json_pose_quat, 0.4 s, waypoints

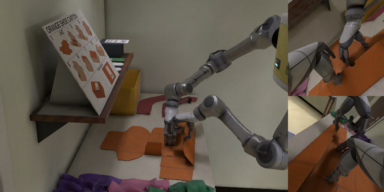R 536 -179 17, 2 1 -100, 15 99 2, 101, tips 9 -6 134, 25 109 135, 7 113 135, -11 109 131. L 522 -81 79, 21 -7 -98, -93 30 -22, 39, tips 13 -13 128, 16 -89 129, 7 -47 80, -10 -44 71. Base. Camera 673 1338 803, 0 -94 -35, -100 -1 1
{"right": {"position": [0.536, -0.179, 0.017], "rotation": [0.008, 0.076, 0.997, 0.007], "gripper": 0.101, "thumb": [0.009, -0.006, 0.134], "index": [0.025, 0.109, 0.135], "middle": [0.007, 0.113, 0.135], "ring": [-0.011, 0.109, 0.131]}, "left": {"position": [0.522, -0.081, 0.079], "rotation": [0.065, -0.584, 0.804, -0.089], "gripper": 0.039, "thumb": [0.013, -0.013, 0.128], "index": [0.016, -0.089, 0.129], "middle": [0.007, -0.047, 0.080], "ring": [-0.010, -0.044, 0.071]}, "base": [0.000, 0.000, 0.000]}

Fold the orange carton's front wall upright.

{"right": {"position": [0.532, -0.185, 0.000], "rotation": [-0.001, 0.069, 0.998, -0.004], "gripper": 0.103, "thumb": [0.008, -0.020, 0.130], "index": [0.025, 0.109, 0.136], "middle": [0.005, 0.120, 0.135], "ring": [-0.011, 0.110, 0.131]}, "left": {"position": [0.447, -0.076, 0.107], "rotation": [0.066, -0.583, 0.804, -0.090], "gripper": 0.038, "thumb": [0.013, -0.014, 0.128], "middle": [0.007, -0.047, 0.079], "ring": [-0.010, -0.043, 0.072]}}
